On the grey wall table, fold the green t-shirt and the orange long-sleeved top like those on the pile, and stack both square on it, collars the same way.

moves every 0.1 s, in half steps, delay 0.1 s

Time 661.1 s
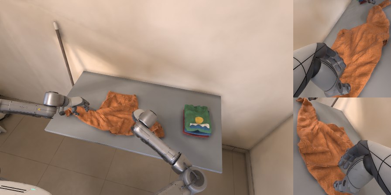C552 R487746389500600499459501591040t514523634i525579635m507579636r489580632e551713298 L398745410499600500423499436040t514477634i525421635m507421635r489420631e307656358

R468504496500526500500 L529502484500474498500
R468504496500526500500 L529502484502474498500
R466502494500526500500i500499500 L527502484500474500500t500499500m500501500
R466502496500526500500t500501500 L527504484500474500500
R466504496500526498500 L527504484500474500500
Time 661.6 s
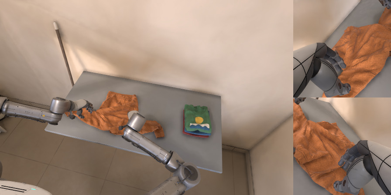C552 R478747389500600499485501599040t514523634i525578635m507579636r489579632e545719306 L407746406500600500443500418040t514477634i525421635m507421635r489421631e312662363

R466504496500526498500 L527504484500474500500e541506520
R474502496500522500500 L523500487500478500500e537500516
Le521500509
hold
hold
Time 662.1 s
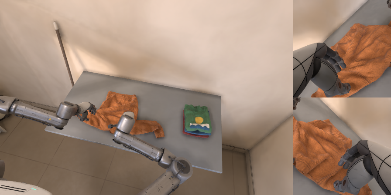C552 R472748388500600499502501600039t514523634i525578635m507579636r489579632e540722311 L412747404500600500458500409039t514477634i525421635m507422635r489421631e318663366

hold
R496514500502502500500m500499500r500499500 L506514498502498500500t500499500r500501500
R492528504502506498500t500501500i500499500m500498500r500498500 L514528501502494500500t500494499i500502500m500501500r500502500
R490536505502508498500t500504500i500498500 L518536501502492498500t500499500i500501500r500501500
R490536505502506500500t500501500i500499500m500498500 L516536501502492498500t500498500r500502500
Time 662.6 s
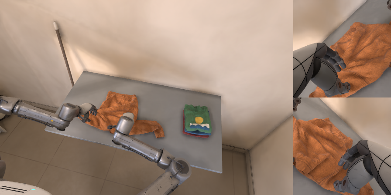C552 R471752389501600500505500600038t514524634i525577635m507578636r489578632e539724311 L414751404500600501460501408035t515474634i525422635m507422635r489422631e320665368

R490534503502506500500t500502500i500499500e490520501 L516534499502494498500t500494499i499504500m500502500r500501500
R490532503504506500500i500499500m500499500r500499500 L516532499504494500500t500500501i500502500r500502500
R490532505504508500500 L516532501504492500500t500497500r500501500e529530516
R492536506502508500500 L516536501502492498500t499503500e527530514
R494538504 L510538501t500502500e519530511
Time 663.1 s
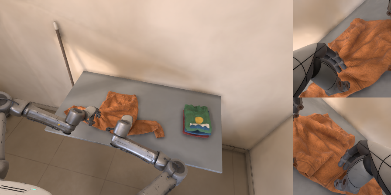C552 R469761391500600502511498599034t515526634i525576635m507576636r489576632e536730311 L418760405501600503466503406031t515472634i525425635m507424635r489424631e326673372

R496540500 L504540500
R498538498 L500538498
R498536498 L500536498
R500522498 L500522498
R500508498
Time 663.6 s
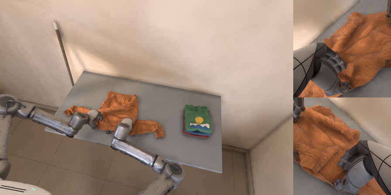C552 R468771391501600502512498599033t515526634i525576635m507576636r489576632e534736309 L419770405501600503467503406033t515474634i525425635m507424635r489424631e329681374

hold
hold
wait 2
L500496498
hold
hold
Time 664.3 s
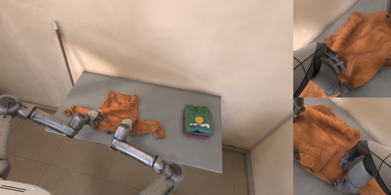C552 R468772391501600502512498599033t515526634i525576635m507576636r489576632e534737309 L419771405501600503467503406033t515474634i525425635m507424635r489424631e329682374

hold
R498500498 L500500498
R498502498 L500502498
R500502498 L500504498
R500502498 L500504498
hold
R500504498 L498502500
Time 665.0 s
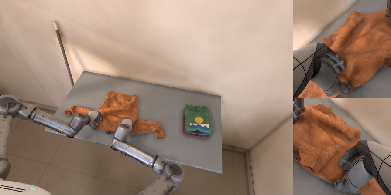C552 R468772391501600502512498599033t515526634i525576635m507576636r489576632e533737309 L420772405501600503467503406033t515474634i525425635m507424635r489424631e330683374

Rt500499500m500499500 L498502500
L500504498
L500506498
R500504498 L500506500
Rm500500499
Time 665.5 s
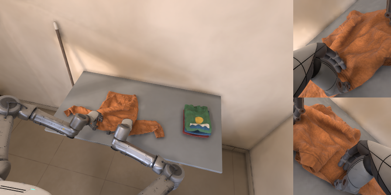C552 R468772391501600502512498599033t515526634i525576635m507575636r489576632e533737309 L420772405501600503467503406033t515474634i525425635m507424635r489424631e330684374

R500506500
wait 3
Rm500500501
hold
hold
Rr500498500 Lt500499500i500499500r500502500
Rt500508498i500496499m500498499r500494500 Lt501492499i500503500m500502500r500505500
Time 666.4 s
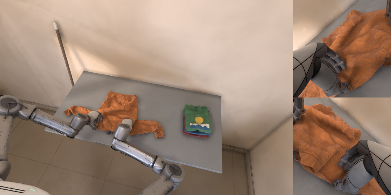C552 R468772391500600502512498599033t515526634i525575635m506575635r489576632e533737309 L420772405501600503467503406033t514474634i525425635m507424635r489424631e330684374

Rt501516496i499492498m500496498 Lt501485497i499507499m500504499
Rt502520495i499490498m500495498 Lt502480495i499510498m500505499
Rt502523492i499487496m500493498 Lt502480494i499512497m500507498r500503500
Rt500515495i499490498m500494499r500498500 Lt500489497i499507498m500505499r500503500
Rt499505499i500495499m500496500r500497500 Lt499499500i500502500r500504500
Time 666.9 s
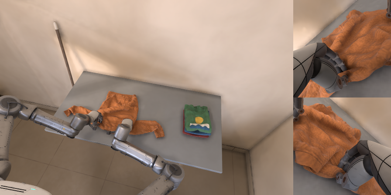C552 R468773392500600502512498599006t518545629i524565633m506570633r489570631e533737309 L420773405501600503467503406008t518456630i524434633m507430634r489429631e330684374

R500502498t498497502i500499501m500499501r500496500 L498502498t498505502i500499501m500500501r500504500
R500504498t498495503i500500501m500499501r500496500 Lt498507503
Rt498493503i500501501m500500501 L498504498t498507502i501498501r500502500
R500506498t498493503i501502501m500500501r500497500 Lt498506502i501497501m500499501
Rt498494502i501502501 Lt499506502r500501500
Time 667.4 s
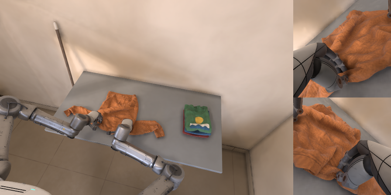C552 R468773392501600503512497599005t518544631i524563633m506566634r489565631e533737309 L420773405501600503467504406008t517458632i524435634m507432634r489434631e330685374

Ri501503501 L500506498i500497501m500499501
Rt498492502i500504501m500502501r499503500 Lt499507502i500496501m500498501r500498500
R500508500t498490502i500506501m500504501r499507500 Lt498509502i500496501m500497501r500494500
Rt498489502i500506501m500505501r500507500 L500506500i500496501r500494500
R500508498t498489503i501506502r500505500 Lt498510502i501496501m500497501
R500506498t498488503i501505502m500504502 L498506498t498510502i501496501m500497501r500498500
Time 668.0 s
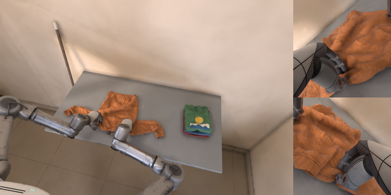C552 R468773392500600503512497599015t517538632i524568634m506569634r489570631e533737309 L420773405501600503467504406015t516463633i524432635m507431635r489430631e330684374

Rt499495502i501503501m500502501r500498500 Lt499507502i501499501m500500501r500501500
Rt500502500i500499500m500498500r500494500 L498506498t499504501i500498500m500499500
Rt500506499i499496499m500497499 Lt500498500i499502500m500501500r500505500
Rt500505499 Lt500493498i499504499m500502499r500505500
R500506500t500508498i500495499m500497499 Lt501486496i499508498m500504499
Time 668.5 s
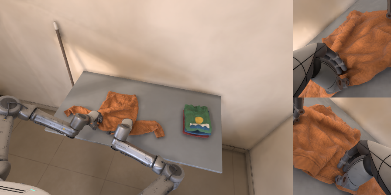C552 R468772392500600503512497599017t516536633i525569635m506569635r489566632e533737309 L420773405501600503467504406019t516465633i525430635m507430635r489431631e330684374

Rt500508498i500496499r500499500 L500504500t502480493i499511496m500506498
R500506500t501513496i499493498m500496499 L500504500t502478491i499513496m500507498
R500506498t500512496i499493498m500496499r500498500 Lt501484493m500506498r500501500
Rt501514494i499491497m500494499 Lt501481491i498513496m499506498r500502500
Rt500512495r500498500 Lt501481491
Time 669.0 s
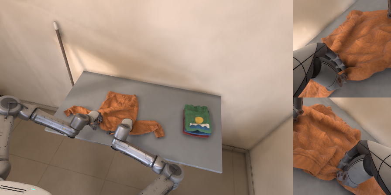C552 R468773392500600503512497599001t518547631i524563634m506565634r489564631e533737309 L420773406501600503467504406000t518453630i524436634m507436633r489435631e330685374

R502506498t501516492i499489496m500494498 L500504500t502479490i498515494m500506498r500502500
Rt501516492r500498500 L498506500t501480491i499515495r500502500
Rt502522489i498485494m499493497 L498506500t502478489i499517494m500506498r500502500
R500508500t502522488 Lt502477489m499507498r500502500
Rt502523488i498484494m499492497 L500506500t502476488i498518493r500502500
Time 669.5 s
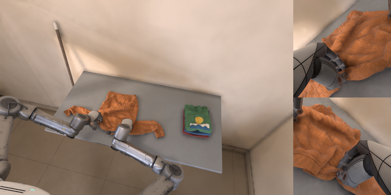C552 R468773392500600503512497599000t518548631i524563634m506563634r489561631e533737309 L420773406502600504467504406000t518452631i525437634m506438633r489438631e330685374

Rt502524488 Lt502476488i497518493m500507498
R502506500t502524488 L500504500t502476487m500507497r500502500
Rt502524487i498483493m500492497r500499500 Lt502476488m500508497
Rt502525487 L500506500t502475487i497519492
Rt502525487r500499500 Lt502475487
Rt502525487m500492497r500499500 Lt502475487r500501500
Rt502525487 Lt502475487
Rt502525487 Lt502475487
R500506500t502525487 Lt502475487
Rt502525487 Lt502475487
Rt502525487i498482493 Lt502475487
Rt502525487 Lt502475487
Rt502525487m500492497 Lt502475487
Rt503526487m500491497r500499500 Lt502475487
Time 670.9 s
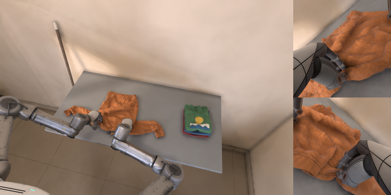C552 R468773393500600503512497599000t518548631i526561634m506561634r489559631e533737309 L420773406502600504467504406000t518452631i524436635m506440634r489442631e330685374

R500504498500500500500t503526487 L498504500t502475487
R504498500502500500500t503526486m500491496r500499500 L496496500500500500500t502475487
R506488500502500502500t503526486i496482493r500499500 L494488500502500498500t502475487i498520492
R508480500504500502500t503527486r500499500 L492480498t502475487
R506476500504500502500t503527486m499491496 L492476496502500496500t503475487m500508497
R506476500504500502500t503527486i497481492r500499500 L492474496t503475487
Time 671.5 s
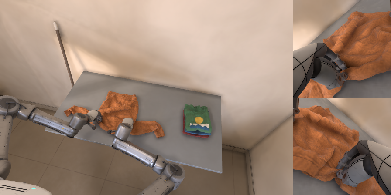C552 R470770393499600505512495599000t518548632i525562635m507561634r489558631e534736308 L419770406503600504467505406000t519451631i526437635m506439634r489442631e327683373

R506476500504500502500t503527486m499490496r500499500 L492476498502500496500t503474487r500501500
R508476500504500502500t503527486 L494476502t503474487i496520492
R508476500504500502500t503527486r500499500 L494476504502500496500t503474487m500509496
R508474500504500502500t503528485i497480491 L494474504t503474486i495521491r500501500
R508474498504500502500t503528485r500499500 L492476502502500496500t503473486i495522491
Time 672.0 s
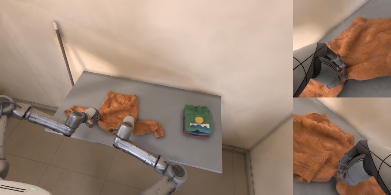C552 R472764394497600508512492599000t518549632i525562635m506560635r489557631e537734307 L417764407506600506467508406000t519451632i527436636m506439635r489442631e323680372

R508474498504500502500t503528485m500490495 L494476502t503473486r500501500
R508476498504500502500t503527485 L492476504502500496500t503473486m499510496e490484493
R508476500504500502500t503527485i493481492 L494474504t503473485m499510495r500501500
R508476500504500502500t503527485 L494474504502500496500t503473485i496523490
R508474500t503527485 L494472504t503473485m500510495r500501500
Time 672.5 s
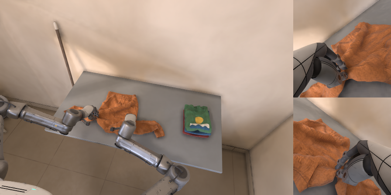C552 R473759394495599511512490599000t519550632i528561635m506560635r489556631e539733306 L416759408509599508467510406000t519451632i526436636m506440635r489443631e320677370

R506474498504500500500t503527486i496479491e508484498 L492476504502500496500t503473485
R506474498504500502500t503527486 L492476504t503473485i490519492r500501500
R508476500504500502500t503527486 L492478502502500498500t503472485i489518492m500511495
Rt503527485r500499500 L496484500502500498500t503473485
R502494498t503527485m500490495 Lt503473485i497523490
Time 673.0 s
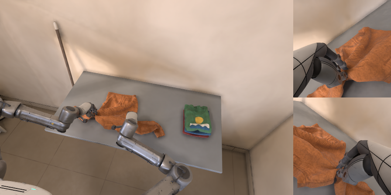C552 R475752395493599514513487598000t519550632i524563636m506560635r489556631e541729305 L414752409511599510468513406000t519450632i525437636m506440635r489444632e317674368

Rt503527485 Lt503473485
Rt503527485 Lt503473485
Rt503527485 Lt503472485i489518492r500501500
R498498498t503527485 Lt503472485
Rt503527485 Lt503472485
